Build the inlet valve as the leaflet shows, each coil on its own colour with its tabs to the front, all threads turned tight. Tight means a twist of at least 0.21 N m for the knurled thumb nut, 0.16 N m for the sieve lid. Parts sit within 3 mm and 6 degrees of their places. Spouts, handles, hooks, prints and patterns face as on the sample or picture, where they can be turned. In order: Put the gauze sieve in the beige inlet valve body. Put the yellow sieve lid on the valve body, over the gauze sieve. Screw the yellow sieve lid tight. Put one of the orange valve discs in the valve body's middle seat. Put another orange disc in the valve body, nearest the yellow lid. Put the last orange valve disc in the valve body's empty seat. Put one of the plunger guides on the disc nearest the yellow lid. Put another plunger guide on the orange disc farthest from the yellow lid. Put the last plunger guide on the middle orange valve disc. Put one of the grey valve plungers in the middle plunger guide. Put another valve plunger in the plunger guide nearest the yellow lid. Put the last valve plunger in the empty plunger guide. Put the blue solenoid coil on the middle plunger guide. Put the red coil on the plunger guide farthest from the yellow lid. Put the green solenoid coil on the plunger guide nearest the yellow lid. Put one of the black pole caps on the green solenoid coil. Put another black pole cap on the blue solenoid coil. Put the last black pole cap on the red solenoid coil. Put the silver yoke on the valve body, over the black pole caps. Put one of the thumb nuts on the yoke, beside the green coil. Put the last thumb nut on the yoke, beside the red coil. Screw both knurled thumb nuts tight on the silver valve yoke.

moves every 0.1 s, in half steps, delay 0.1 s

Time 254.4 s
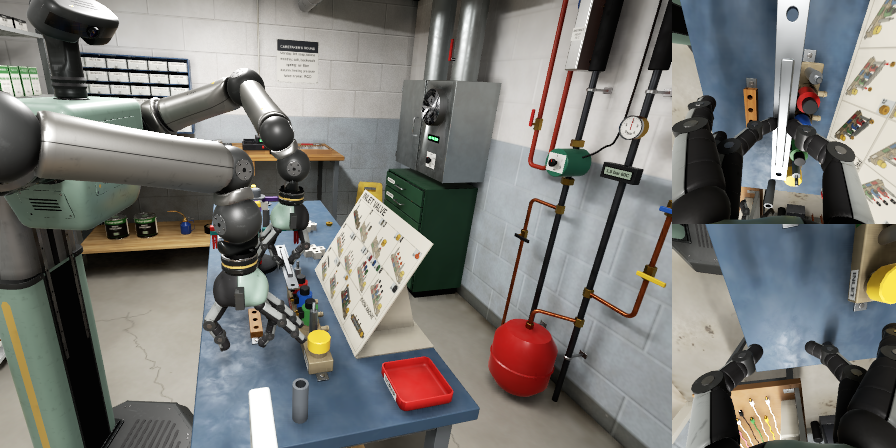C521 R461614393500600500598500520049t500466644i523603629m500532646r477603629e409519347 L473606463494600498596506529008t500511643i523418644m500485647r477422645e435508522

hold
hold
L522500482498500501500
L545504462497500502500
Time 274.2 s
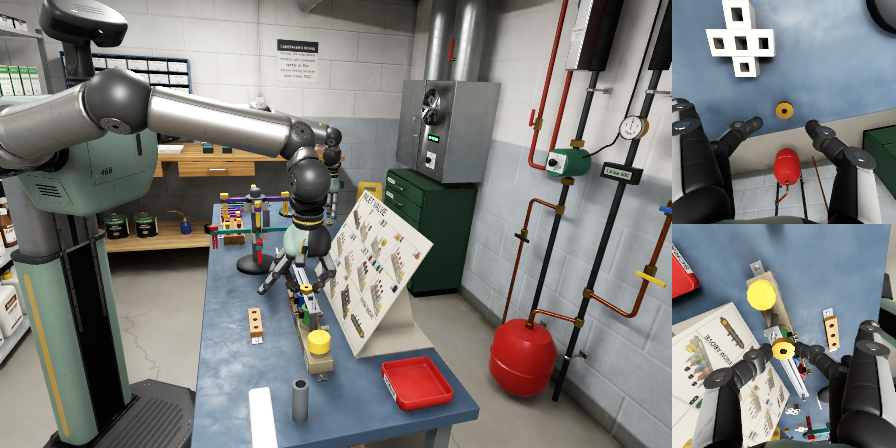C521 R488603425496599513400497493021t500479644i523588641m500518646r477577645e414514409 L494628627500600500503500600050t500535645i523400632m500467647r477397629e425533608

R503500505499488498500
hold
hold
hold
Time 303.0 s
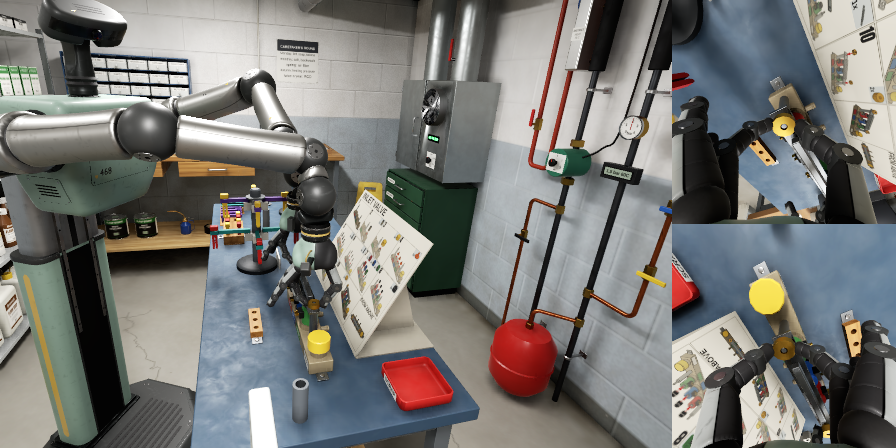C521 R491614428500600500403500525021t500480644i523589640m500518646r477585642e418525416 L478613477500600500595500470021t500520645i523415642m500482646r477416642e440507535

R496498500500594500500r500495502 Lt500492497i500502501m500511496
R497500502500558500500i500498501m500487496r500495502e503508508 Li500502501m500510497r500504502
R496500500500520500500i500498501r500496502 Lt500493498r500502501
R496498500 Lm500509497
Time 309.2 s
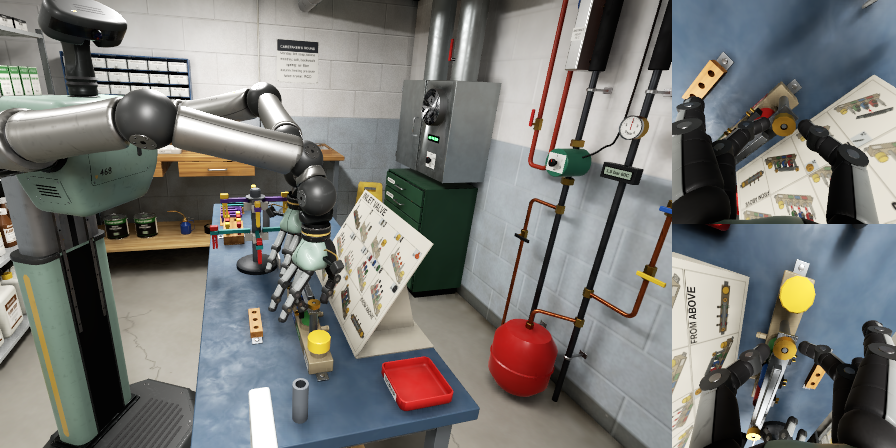C521 R491614429500600500427500432032t500475644i523592637m500525646r477590638e418520417 L478613477500600500541500591032t500526645i523408637m500476646r477405636e444516539

R496498500500404500500i500507495r500509493 Li500492494r500494495
R496498500498404501500i500505496r500507494e502502511 Lr500496496
R496496500497412499500
R497500502500444500500 Li500499499r500499499
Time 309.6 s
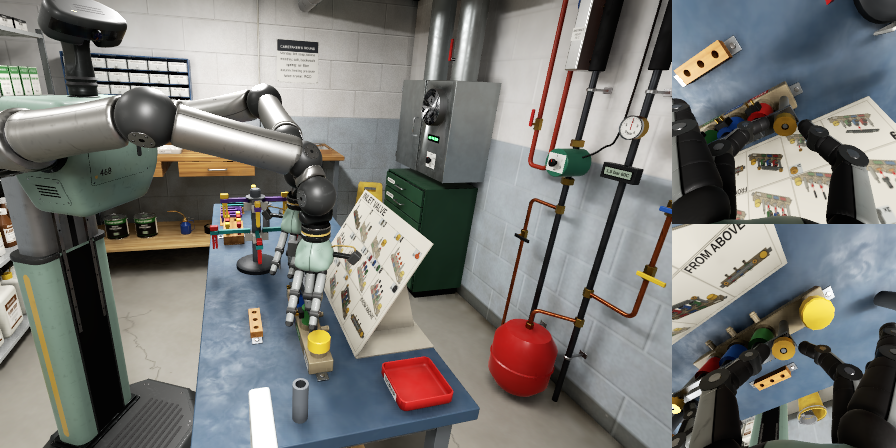C521 R491614428500600500498500400033t500474645i523601630m500525646r477601630e417519417 L478613477500600501526500596033t500526645i523399631m500475647r477400632e444517539

R497498499i500501499 Li500498498r500496496
R497498499500498500500 Lr500496496
Rt500499501
R496498500t500501500m500498500 Lt500499500m500502500r500497497
Rt500504500m500495500 Lt500496500m500505500
R496498500500502500500t500505500 L498498501499502498500
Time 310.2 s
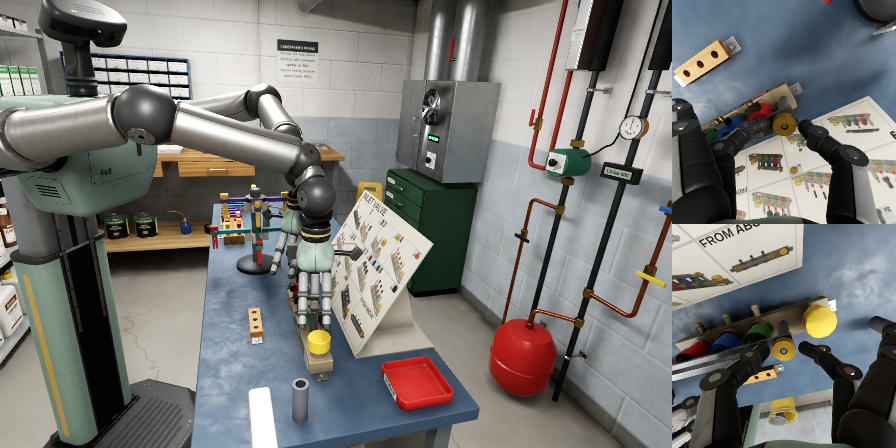C521 R491614428500600500506500400032t500474645i523602629m500524646r477602629e417518417 L478613477500600501527500596032t500526645i523400631m500476647r477401632e444517539

R496498500500506500500m500495500 L498498501499506498500t500496500m500505500
R496498500500516500500t500503500i500500501m500495499 L498498501500516500500i500498498m500504499
R497498499502550499500t500509497i500497503m500484494r500496503 L497500502498550501500t500490497i500501500m500516494r500499499
R497500499502582499500t500516494i500494505m500475489r500494505 L497500502498584501500t500483493i500503503m500526488r500502502e493478488
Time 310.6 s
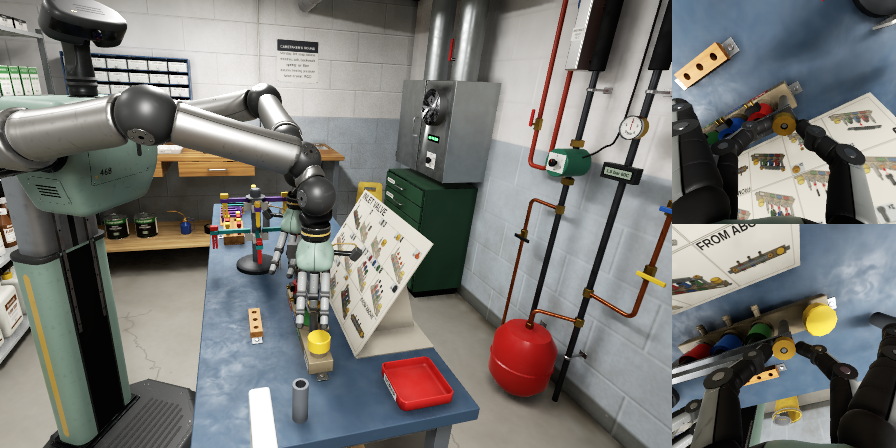C521 R491614428500600500500500400024t500478645i523603629m500520647r477602629e417519417 L478613477500600500532500595024t500522645i523400631m500480647r477401632e444517539

R496500500500598500500i500494505m500477490r500494505 L497498502500600500500t500482493i500506504m500526488r500505504
R497498502500598500500i500494505m500479491r500494505 L498498501500600500500t500484494i500506504m500525489r500506504
R497498502500600500500t500514495i500494505m500480492r500494505 L498498501501600502500t500485495i500506504m500523491r500506504
R496498500500602500500t500513496i500493505m500481493r500493505e504518507 L498498501500602500500t500486495i500507504m500522491r500506504
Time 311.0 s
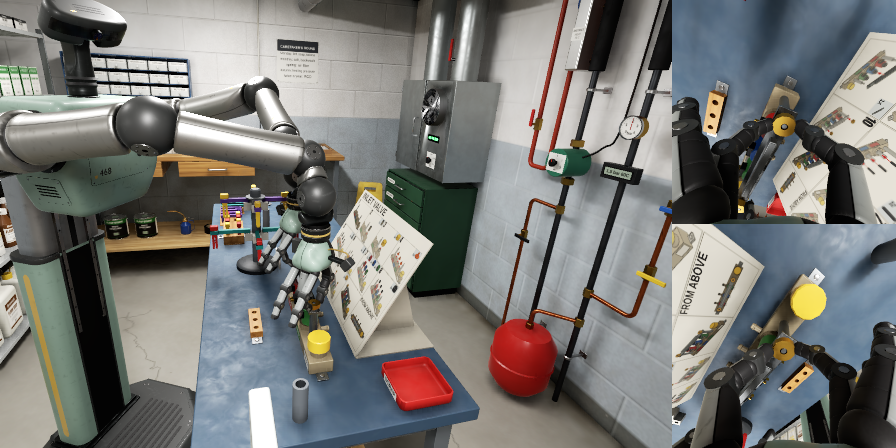C521 R491614428500600500437500422021t500480644i523597634m500518646r477596634e418524416 L478613477500600500585500552020t500520644i523407636m500482646r477406636e442512538

R496498500502598499500t500512496i500493505m500482493r500493504e504508510 L498498501500602500500t500487496i500507504m500521492r500507504
R496498500500600500500t500511496i500494504m500483494r500493504e503504508 L497498502500596500500t500489496i500507504m500519492r500507504e495494489
R496498500500602500500t500510496i500494504m500484494r500493504 L498498501500560500500i500507504m500518493r500506503
R497498502500600500500t500510497r500493504e504510510 Lt500490497i500507504m500517494r500506503
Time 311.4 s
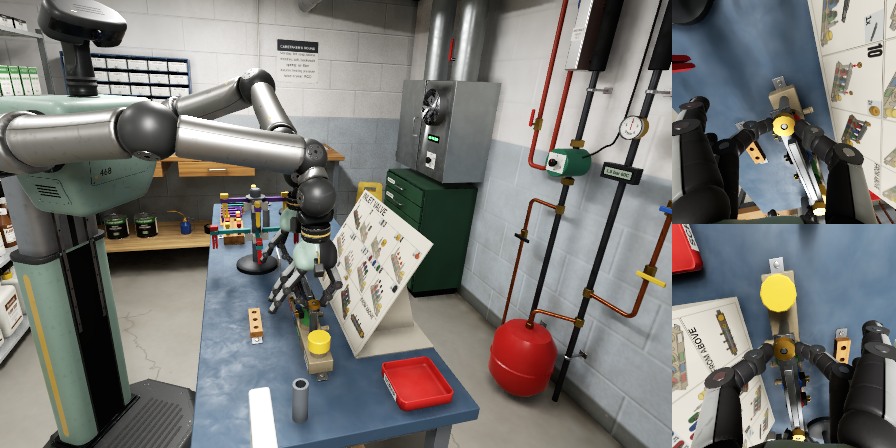C521 R491614428500600500400500497021t500480644i523588640m500518646r477587640e419526416 L478613477500600500597500474020t500520644i523415641m500482646r477415642e440508535

R497498502501600497500t500509497m500485495r500493504e503502508 Li500506503m500516494r500505503
R496498500501592497500r500494503e503502508 Lt500491497m500515494r500505502
R496498500500558500500m500486495 L498498501500500500500t500492497m500514495
Rr500497501
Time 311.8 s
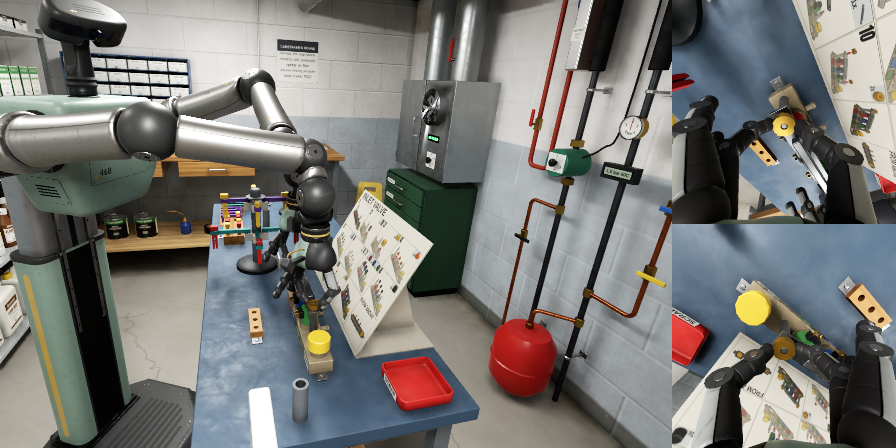C521 R491614428500600500422500562021t500480645i523585642m500519646r477580644e418525416 L478613477500600500596500471021t500520644i523421645m500482646r477421645e440507535

Rt500508497m500487495 Li500501500m500513495
hold
Rt500506498m500490497 Lt500494498m500510497
Rt500502499m500497499 L498498501500498500500t500498499i500499500m500504499
R498498501500494500500t500499500m500501500 L498498501500494500500t500501500m500499500
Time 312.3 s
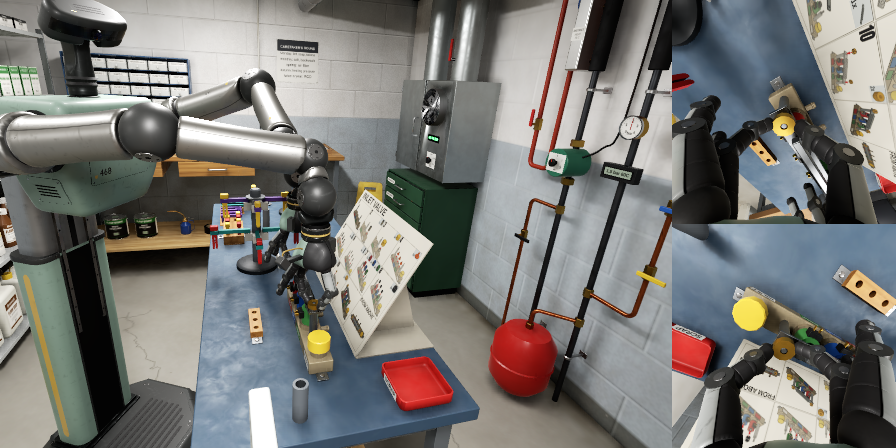C521 R491614428500600500424500565022t500479645i523585642m500519646r477577645e418526416 L478613477500600500596500471021t500520644i523423645m500481646r477422645e440507535

R498498501500484500500 L497500502500484500500
R496498500499470498500t500499500 L497500502499470498500t500501500
R496500500499442498500t500498500m500500499 L498498501499442498500t500501500m500499500
R496500500500416500500t500497500m500502500e498482508 L497498499500416500500t500503500m500497500
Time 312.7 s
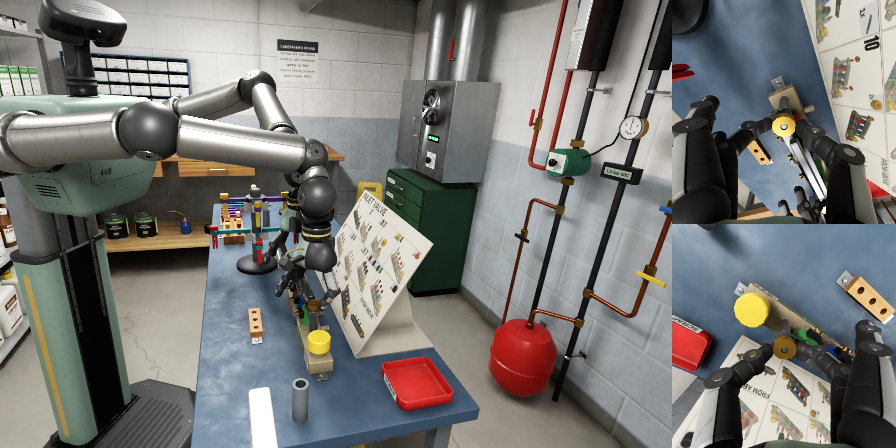C521 R491614428500600500416500555025t500479645i523585642m500521647r477577645e418525416 L478613477500600500599500483024t500522644i523421645m500480647r477422645e441508536

R496498500500406500500t500497500m500503500 L497498499500406500500t500504500m500497500
R496496500498404501500m500503500e500492512 L498500501500404500500t500504500m500497500
R496498500498404501500i500501499r500502499e503508508 L498498501502404499500t500502500i500495497r500494497
R497500502500404500500t500499500i500509494r500512494 L496498500502406499500i500486492r500487493
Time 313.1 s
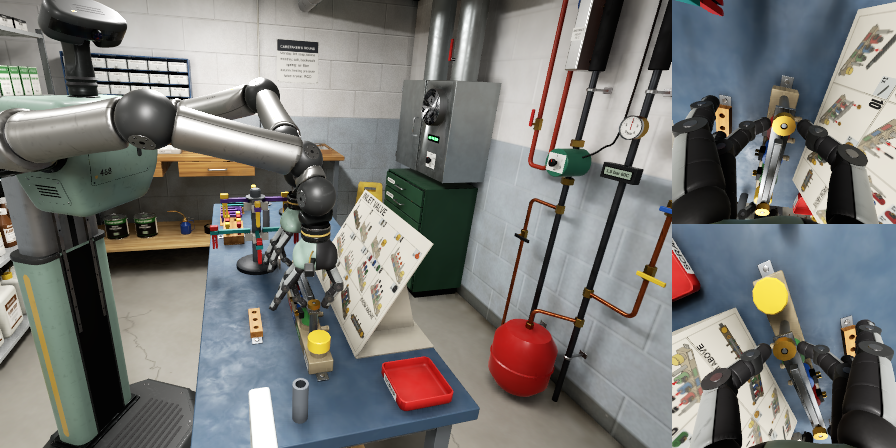C521 R491614428500600500402500481031t500476645i523585642m500524646r477577645e418521416 L478613477500600500582500557032t500526645i523421645m500476647r477422645e443515538

R497500499500404500500t500499500i500510493r500514492e503508508 L496498500499404498500i500486492r500486492e504512500
R496498500498404501500t500499500i500511492r500517490e505510508 L497498502499408498500i500487491r500487492e501504497
R494498501498404501500i500510493r500515490e503506508 L498498501500444500500i500488491r500489492
R496496500500402500500t500499500i500508493r500511492e503504508 L498498501500480500500i500490493r500491494
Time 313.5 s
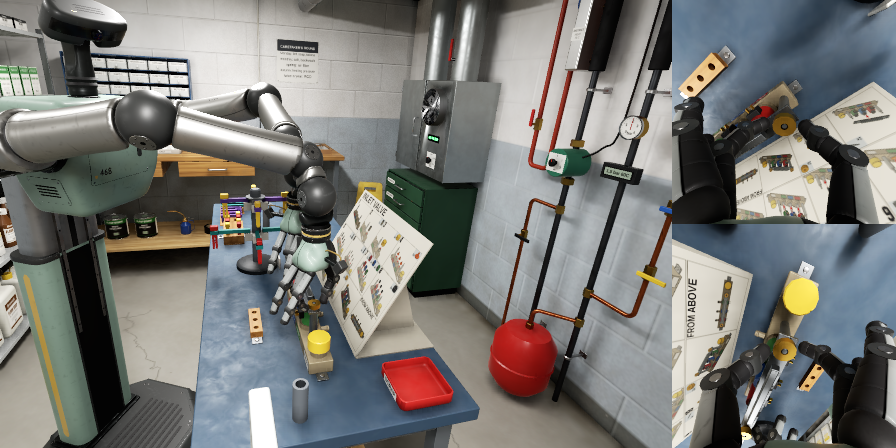C521 R491614428500600500432500427032t500475645i523594636m500525646r477591638e418520416 L478613477500600500534500594033t500526645i523408637m500476647r477408637e444516539

R496498500500404500500r500506495e504506510 Lr500493495
R496500500500412500500i500503497e503504508 Li500497498r500495496
R496500500500444500500i500502498r500503498 Lr500498498
hold
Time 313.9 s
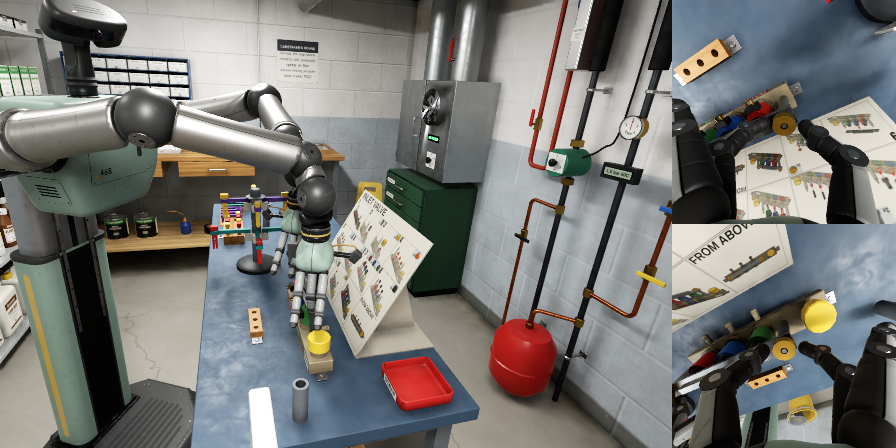C521 R491614428500600500503500400033t500474645i523599633m500525646r477600631e417519416 L478613477500600500526500597033t500526645i523398630m500476647r477398630e444517539

Rr500502498 Lr500498498
R496498500500500500500
Ri500503498
Rt500501500i500505495m500499500 Lt500499500m500502500r500498498
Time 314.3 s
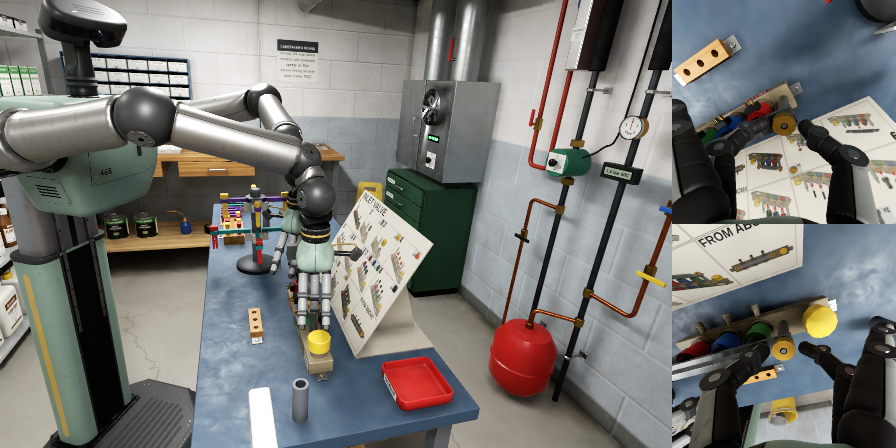C521 R491614428500600501506501400033t500474645i523597634m500525646r477603629e417519416 L478613477500600500526500597033t500526645i523398629m500476647r477399631e444517539

Rt500504500m500496500 Lt500496500m500505500
R497498502499502498500 L496500500500502500500m500505500
R497498502499506498500t500504500m500496500 L496500500500506500500t500496500m500504500
R496498500500516500500i500501500m500496499 L498498501500516500500t500498500m500504499
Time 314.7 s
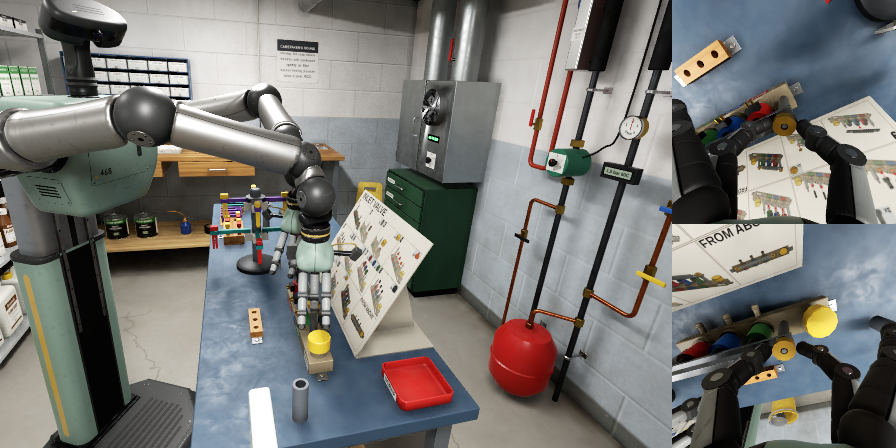C521 R491614429500600500505500400027t500477645i523602629m500522646r477603629e417519416 L478613477500600500527500596026t500523645i523398629m500480647r477400631e444517539

R496498500500550500500t500511496i500498502m500482493r500496504 L498498501500550500500t500491498i500503502m500515495r500500499
R497498499500582500500t500520491i500495504m500469485r500494505 L498498501500584500500t500485494i500506505m500525489r500503502e493480485
R496498500502596499500t500523489i500494505m500466482r500494505 L497498502500598500500t500483493i500506505m500526488r500506505
R496498500502600499500t500522490i500494505m500468484r500494505 L497498502500602500500t500485494i500506505m500524490r500505504
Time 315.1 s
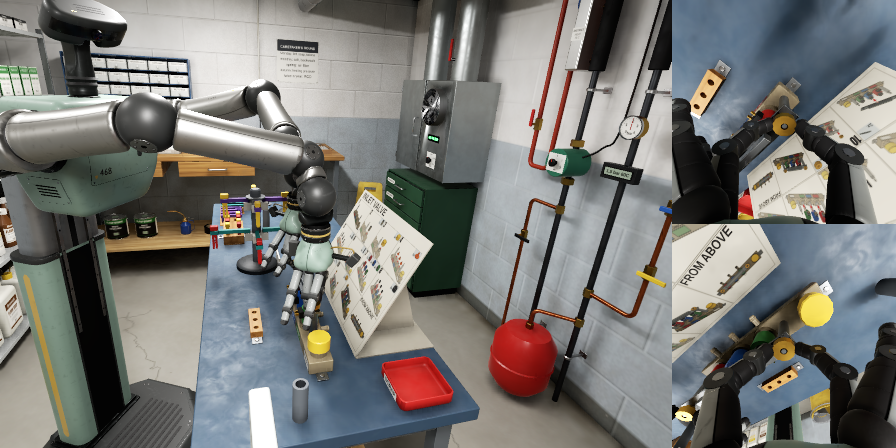C521 R491614428500600500461500408021t500480644i523599632m500518645r477599632e418522416 L478613477500600500567500574021t500521644i523401632m500482646r477404635e443514538

R496498500500600500500t500521491i500494505m500470485r500494505 L497498502501602502500t500487496i500506505m500521492r500504503
R496496500500600500500t500520492i500493505m500471486r500494505e504514514 L497498502501602502500t500488496i500507505m500520492r500503502e487476480
R496496500502602499500i500493504r500494504 L498498501500604500500i500507505m500519493r500503502e491486486
R496496500502600499500t500519493i500493504m500471487r500496503e503506508 L498498501500596500500t500490497m500517494
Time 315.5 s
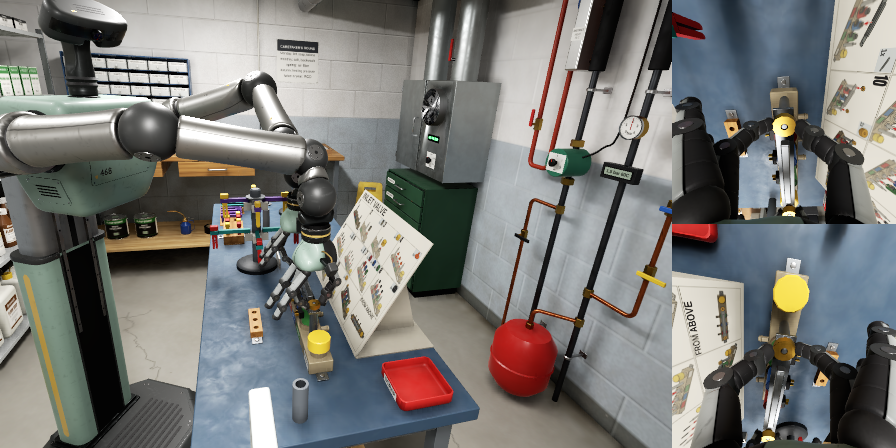C521 R491614428500600500405500470021t500480644i523591638m500518645r477591638e418526415 L478613477500600500600500495021t500521644i523410639m500482646r477410639e440508535

R496498500500598500500i500493504m500472487r500497502e503500512 L498498501498556501500i500505503m500516494r500502501
R497498502500602500500t500518493i500493504m500473488r500497502e503502512 L498498501500520500500t500491497i500503502m500516494r500502501
R497498502500600500500t500517493i500493504m500474488r500499501 Lm500515494r500503502
R496498500502594499500i500493503m500475489r500499500e503506508 L498498501500500500500t500492497i500502501m500514495r500504502
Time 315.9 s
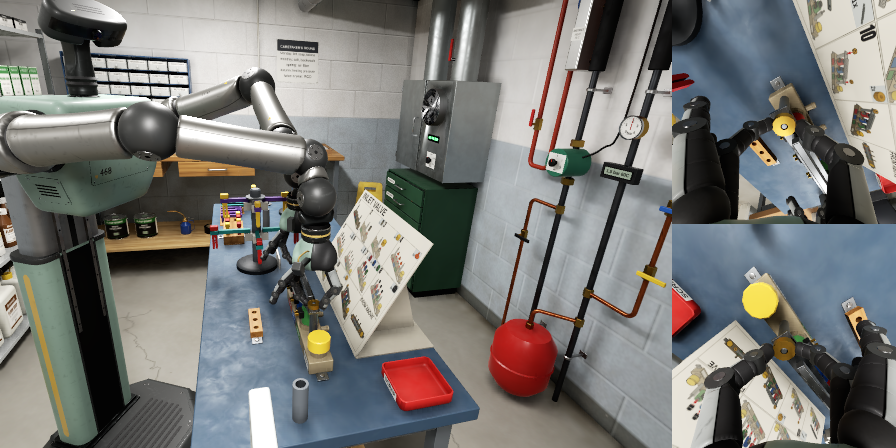C521 R491614428500600500410500543021t500480644i523583643m500519645r477588641e419526416 L478613477500600500596500470021t500521644i523414642m500482646r477412641e440507535

R496498500501558497500t500516494i500495503m500476490 Lt500492498i500501500
R496498500499520498500t500515494m500477490 Lm500513496r500502501
Rm500477491r500503498 Lt500493498i500502501r500503501
R497498502500500500500m500478491 Li500504502m500512496
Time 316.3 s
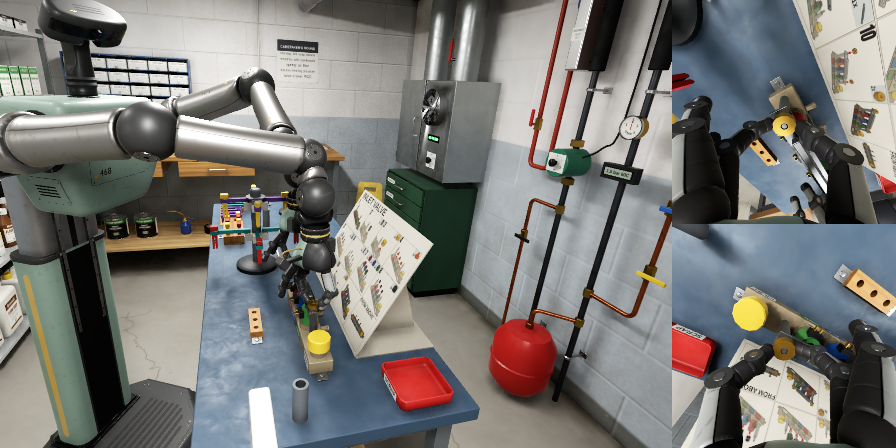C521 R491614428500600500424500565021t500480644i523579645m500519646r477583643e418525415 L478613477500600500596500470022t500521645i523415642m500482647r477416642e440507535

Lt500494498r500503501
Rt500511496m500483494r500503498 Lt500495498i500502501m500508497r500502501
R496498500500498500500t500504499m500494498r500501500 L498498501500498500500t500498499i500499499m500503499r500499500
R496498500500494500500t500499500m500500501r500499501 L498498501500494500500t500501500i500497499m500499500
R497498502500484500500m500501500 L497500502500484500500
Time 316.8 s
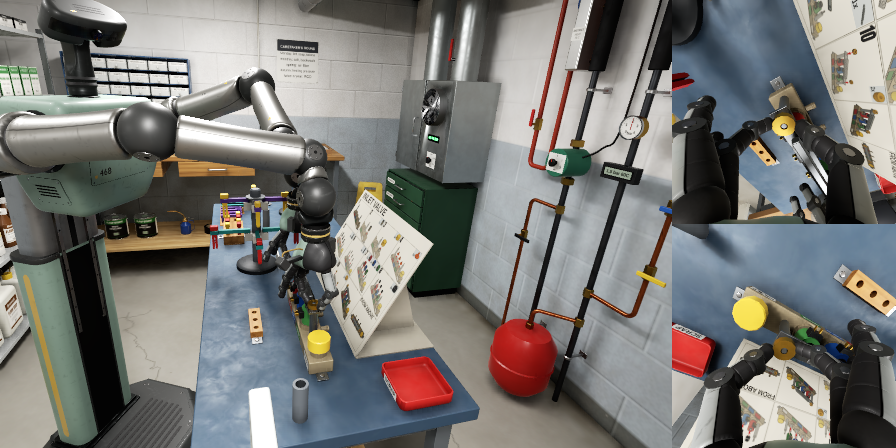C521 R491614428500600500423500564022t500479644i523578645m500520646r477585643e418525416 L478613477500600500596500472023t500521644i523418643m500481647r477418644e440507535

R497498502500468500500t500499500 L497498502499470498500t500501500
R496498500498442501500t500499500m500500499 L498498501499442498500t500501500m500499500
R496498500497418499500t500497500i500505498m500502500r500504497 L498498501500416500500t500503500i500501500m500497500
R496498500499406498500m500503500r500505497 L497498499500406500500t500504500m500496500
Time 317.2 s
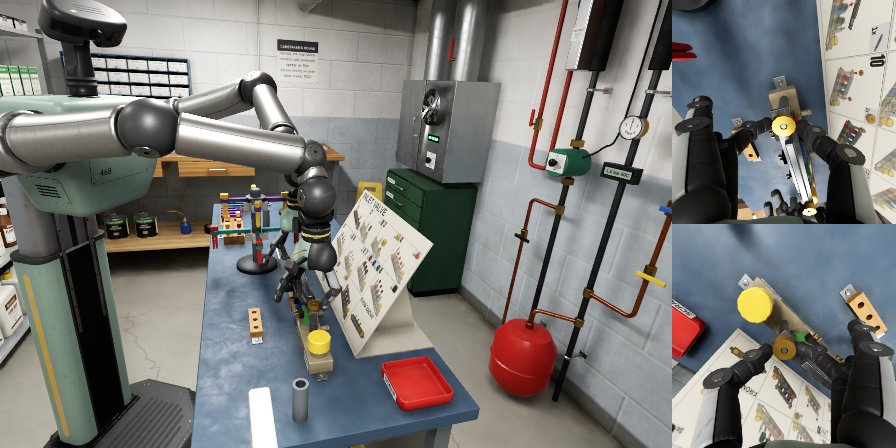C521 R491614428500600500406500534025t500478644i523578645m500521646r477582644e418524416 L478613477500600500600500506026t500523645i523415643m500479647r477418643e441509536

R496498500500404500500 L497498499502406499500t500503500m500496500
R496500500498404501500i500501499m500501500e503502512 L496500500502404499500i500494496r500494496
R496498500498404501500t500499500i500508495m500501500r500510493 L497500502500404500500i500488492m500499500r500489493
R496500500500404500500t500499500i500514491e503508508 L498498501499404498500i500487491r500487492e507520500
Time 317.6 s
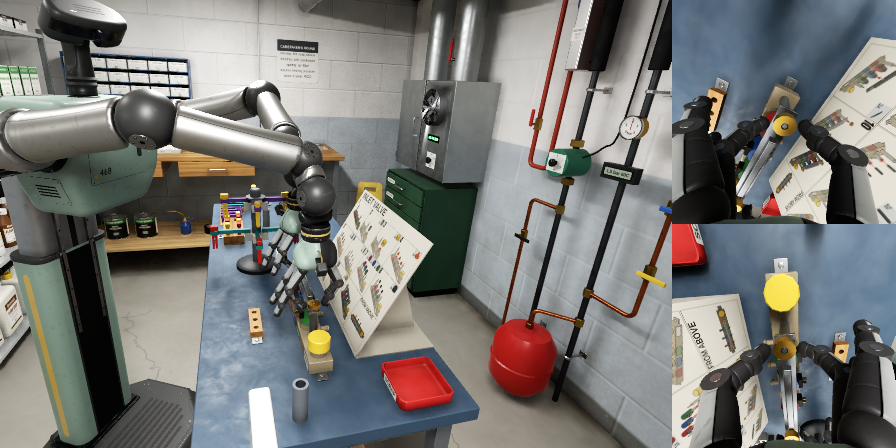C521 R491614428500600500407500463030t500476644i523583643m500523646r477587641e418520416 L478613477500600500571500571033t500526645i523414641m500475647r477415642e443515538

R498498501500404500500t500499500i500515489r500512491e504512507 L498498501502410499500i500488491r500487491e500504496
R496498500500404500500t500499500i500512491e505514508 L498498501500446500500i500491493r500490492
R494498499498404501500i500504496r500506495e504510510 L497498499500482500500
R496498500498406501500i500504497r500504496
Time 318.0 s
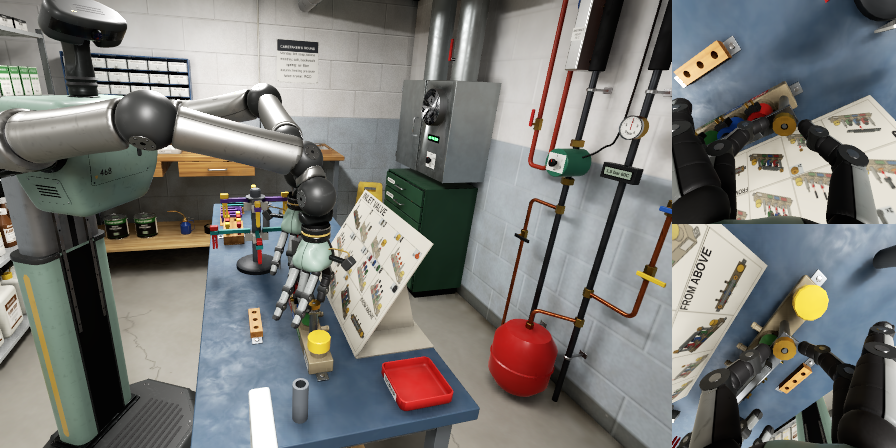C521 R491614428500600500456500410032t500475644i523597634m500524646r477598633e418521416 L478613477500600500527500596033t500526645i523400631m500475647r477401633e444517539

R497498502500410500500i500504496r500504496 Li500498499r500496496
R496498500500444500500
R497498499500480500500 Lr500497498
Rt500499501
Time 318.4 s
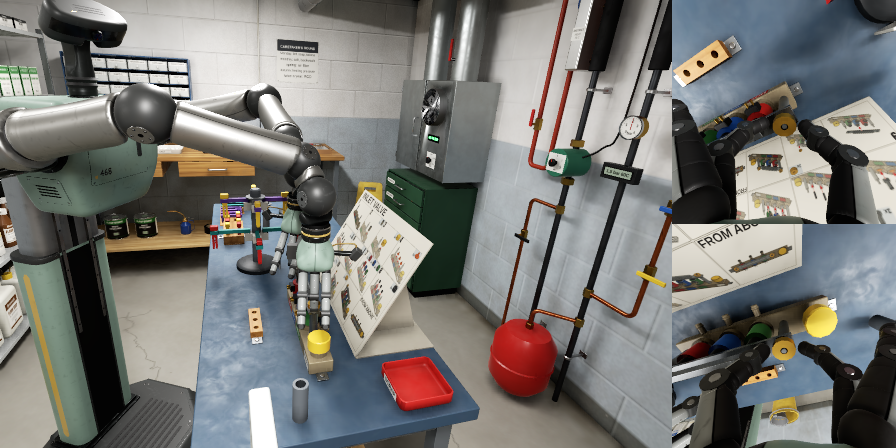C521 R491614428500600500506500400032t500475644i523601630m500524646r477602630e417518417 L478613477500600500526500596033t500526645i523398630m500475647r477401632e444517539

Li500498498r500496496
R496498500t500501500m500499500 Lt500499500i500498498m500503499r500498498
R496498500499502498500t500504500m500496500 Lt500495500m500506499
R496498500499504498500t500505500 L497498502499502498500m500506500
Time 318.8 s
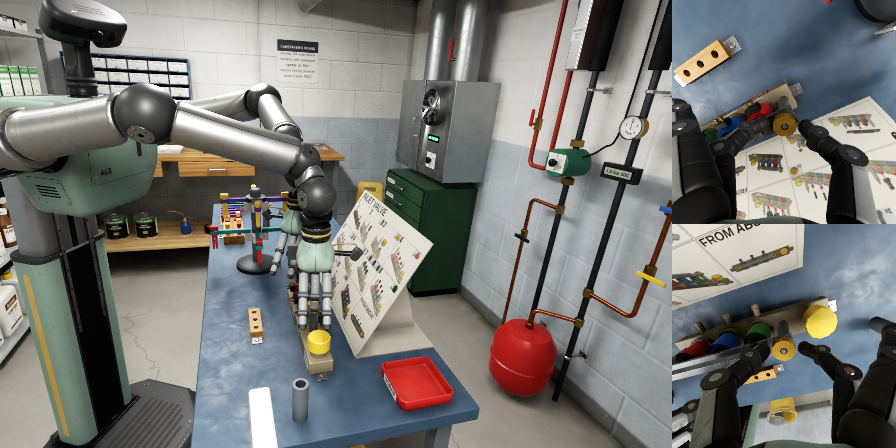C521 R491614428500600500506500400030t500475645i523602629m500523646r477602629e417518417 L478613477500600500526500596030t500525645i523399631m500477646r477398629e444517539

R496498500500508500500m500496500 L497498502499506498500
R497498499500516500500t500503499m500496499 L498498501500516500500t500497499i500499499m500504499
R497500499500548500500t500511496i500497503m500483494r500497503 L498498501501550502500t500490497i500501501m500515494r500504504
R497500499502582499500t500519492i500495505m500471487r500494505 L498498501500584500500t500484494i500504503m500525489r500506505e492478484
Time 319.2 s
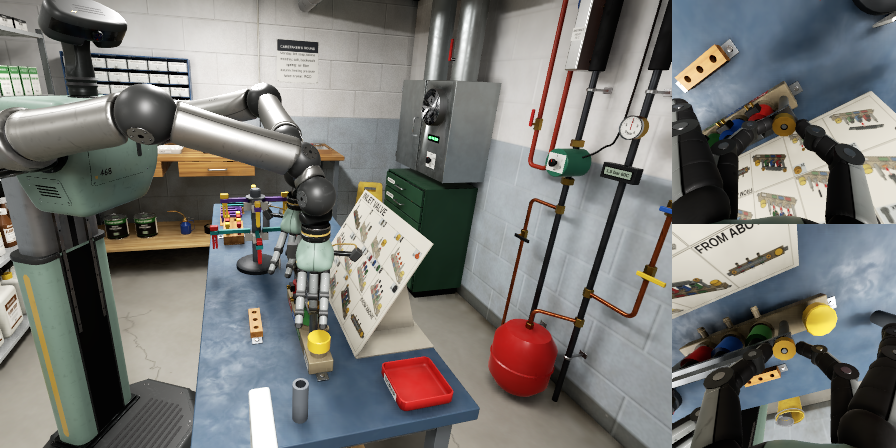C521 R491614428500600500487500401024t500479645i523602629m500520646r477602629e417519417 L478613477500600500545500590023t500521644i523400632m500481646r477398630e443516539

R496498500502596499500t500520492i500494505m500470486r500494505 L498498501500598500500i500507505m500523490r500506505
R494498501500602500500i500494505r500494505 L496498500500602500500i500507505r500506505
R494498501500600500500t500518493i500494505m500474488r500494505 L497498502500600500500t500487496i500507505m500521492r500506505
R495498503502600499500t500517494i500493505m500476490r500493505 L497498502498602501500t500488496i500507504m500519493r500507505
